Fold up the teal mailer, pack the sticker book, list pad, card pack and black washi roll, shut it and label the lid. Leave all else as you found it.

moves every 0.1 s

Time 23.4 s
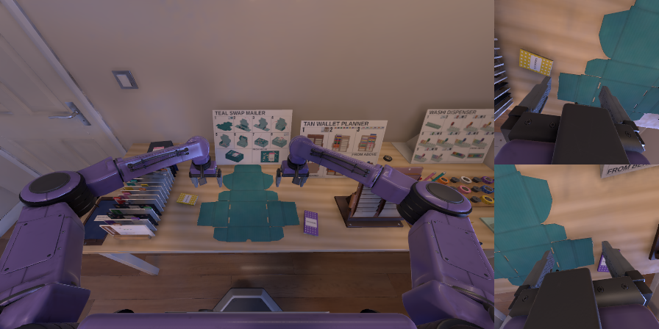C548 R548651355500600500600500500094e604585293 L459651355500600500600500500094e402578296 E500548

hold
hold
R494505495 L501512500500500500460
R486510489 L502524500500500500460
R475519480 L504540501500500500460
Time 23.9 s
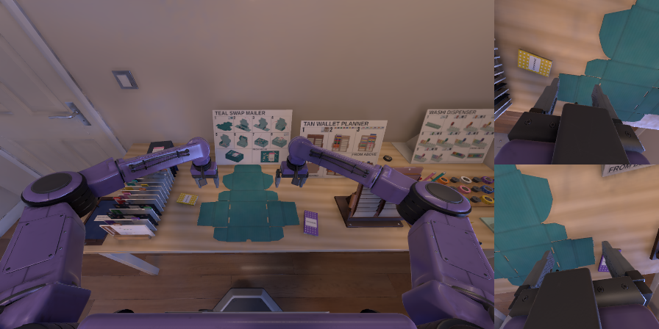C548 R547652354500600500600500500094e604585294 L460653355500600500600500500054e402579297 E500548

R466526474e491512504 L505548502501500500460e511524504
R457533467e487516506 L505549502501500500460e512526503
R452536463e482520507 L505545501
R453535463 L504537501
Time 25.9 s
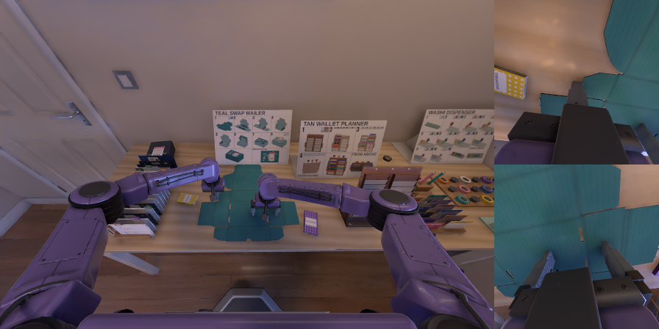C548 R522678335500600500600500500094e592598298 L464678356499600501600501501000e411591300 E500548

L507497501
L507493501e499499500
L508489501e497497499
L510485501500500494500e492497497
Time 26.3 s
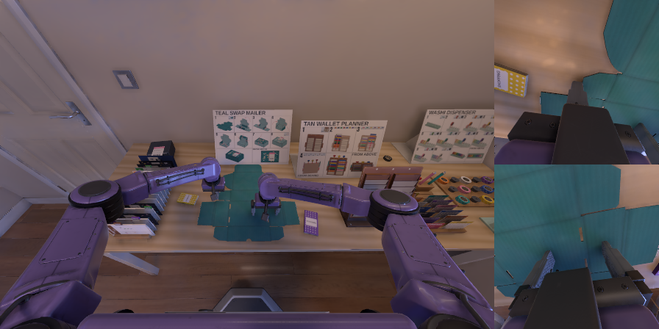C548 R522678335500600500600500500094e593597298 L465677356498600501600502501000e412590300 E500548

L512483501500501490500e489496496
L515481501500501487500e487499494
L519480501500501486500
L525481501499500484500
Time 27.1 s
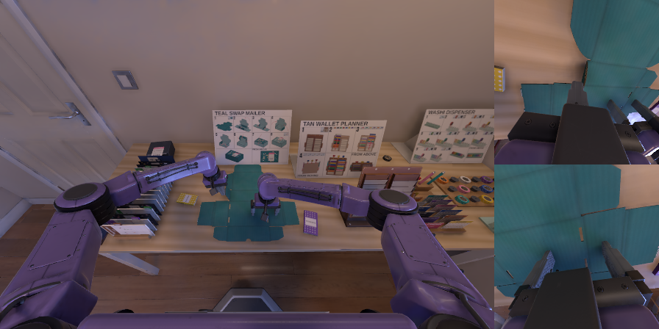C548 R521678335500600500600500500094e592598298 L475667356524597500597476501000e407590298 E500548

L531507502500500488500e508514501
L529514502e511515501
L525518501500500495500
L520520502
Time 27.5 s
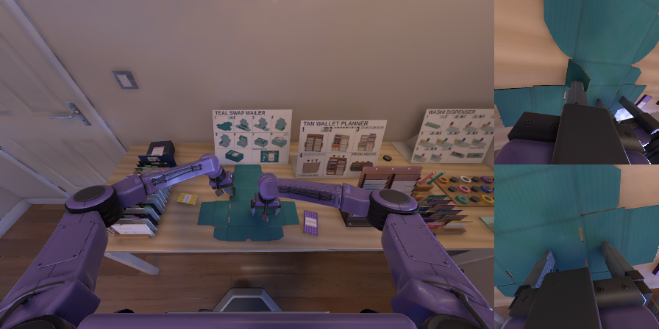C548 R521678335500600500600500500094e592597298 L484669356533594500594467501000e410594299 E500548

L515521502
L510519502
L507516502
L504511501
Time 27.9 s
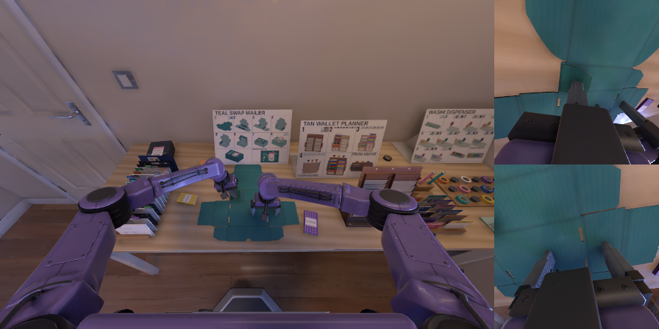C548 R521678335500600500600500500094e592597298 L488675356534594500594466501000e414597300 E500548

hold
hold
hold
L499492503500500501500
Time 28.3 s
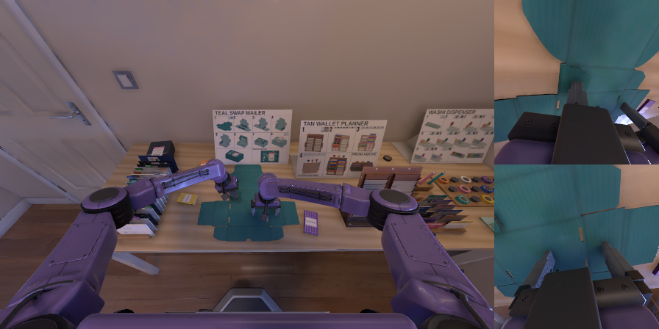C548 R522678335500600500600500500094e592597298 L489676356534594501594466501000e414597300 E500548

L496480504499501503500e497489502
L488465504499501507500e493480503
L481457502499501510500e490474503
L475464495500500511500
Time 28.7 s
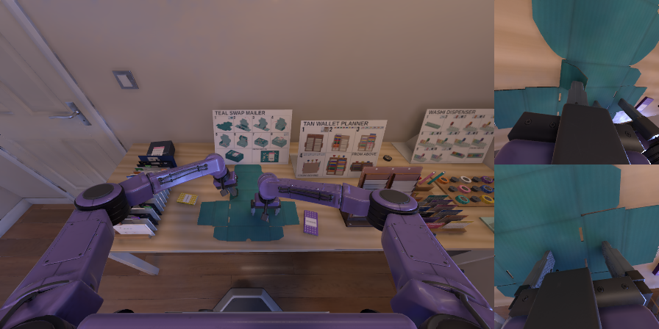C548 R521678335500600500600500500094e592597298 L486668356529596500596471500000e412593300 E500548

L471477487500500511500
L465488476499500512500
L458494466499500513500
L452499455499500514500e461484479
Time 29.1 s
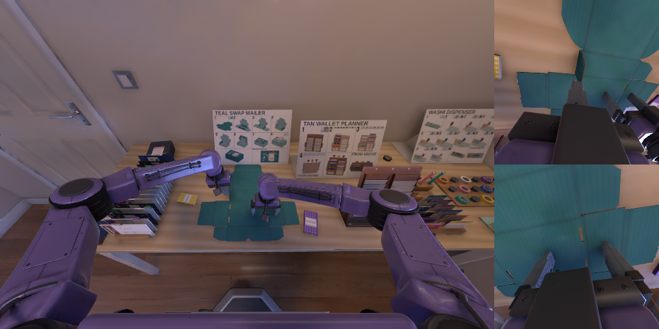C548 R521678335500600500600500500094e592597298 L477661351517598500598483500000e405586299 E500548

L452504445499500514500e461488476
L461513438499500512500e463495474
L474520434499500509500e471500477
L485524438499500506500e478503481
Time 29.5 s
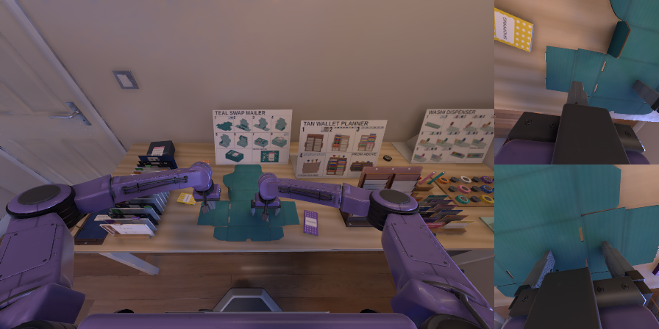C548 R522678335500600500600500500094e592597298 L464663333505600501600495500000e394583291 E500548

L491525444499500505500e484506485
L495523456
L497522466
L500521478499500501500
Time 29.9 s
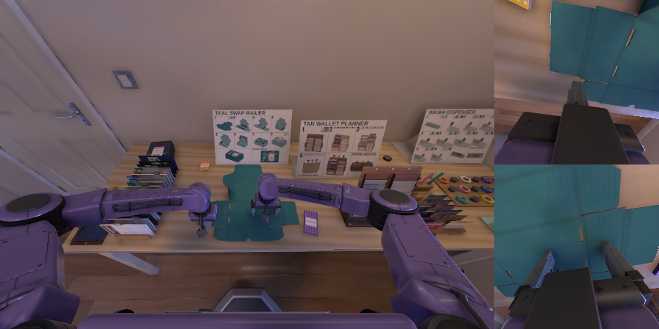C548 R521678335500600500600500500094e592597298 L462670318501600500600499500000e390585287 E500548

L501521487
L502519494
L502517499
L502514501
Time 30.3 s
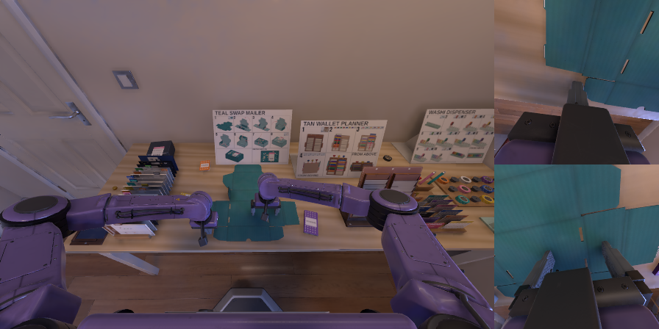C548 R521678335500600500600500500094e592597298 L462676314500600500600500500000e391587287 E500548

L502511501
L506508502
L509504502
L511503502e507505505
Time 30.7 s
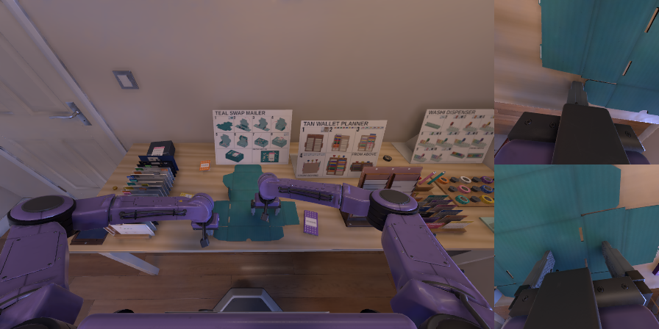C548 R522678336500600500600500500094e592597298 L463678314500600500600500500000e392588289 E500548

L510502502
L507501502
L507498502
L507494502
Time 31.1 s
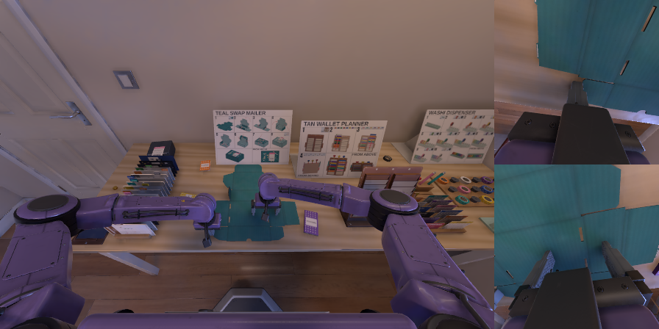C548 R522678336500600500600500500094e593597298 L465678314499600500600501500000e394589289 E500548

L508490502
L509485502500500495500
L511483503500500491500
L514481503500500487500
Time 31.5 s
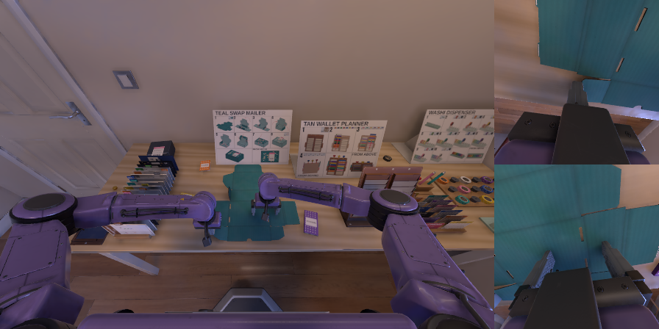C548 R522678336500600500600500501094e593597298 L466675314501600500600499500000e393587289 E500548

L518480503500500485500
L523481503500500484500
L528484503500500483500e492504491
L533489503500500483500e497508495
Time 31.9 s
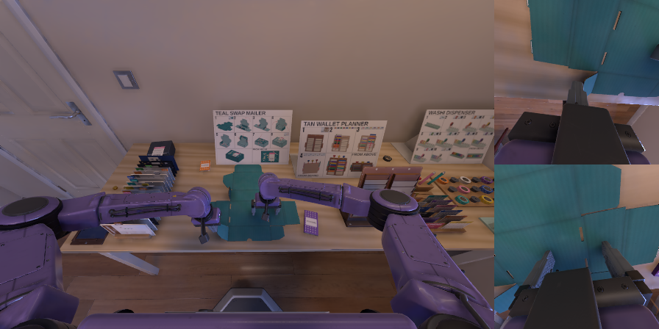C548 R522678336500600501600500501094e593598298 L471669314516599500599484500000e389586286 E500548

L534495503500500485500e500511498
L532500502500500486500
L531507502500500488500
L529514501
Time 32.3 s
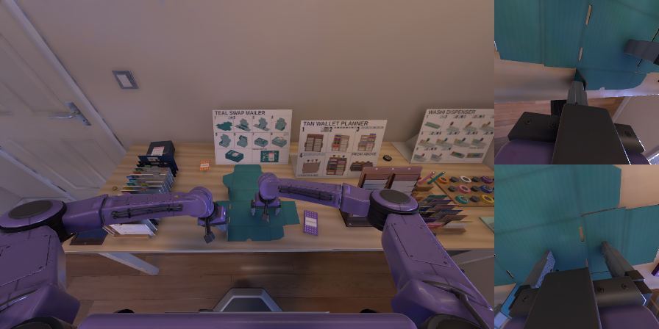C548 R522678336500600500600500501094e592597298 L480668314530595500595470500000e390589286 E500548

L525518501500500495500
L520520501
L514520501
L510518501
